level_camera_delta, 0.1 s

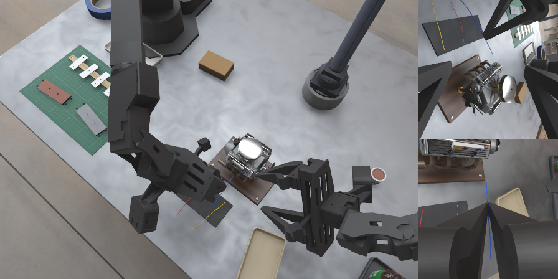R 15 544 168, 62 78 -8, 60 -54 -60, 1. L 91 509 150, -69 56 45, -20 -75 63, 66. Camera 660, -1 90 44, 100 1 0

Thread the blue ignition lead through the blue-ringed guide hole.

R502502504500500500499 L500500500500500500500
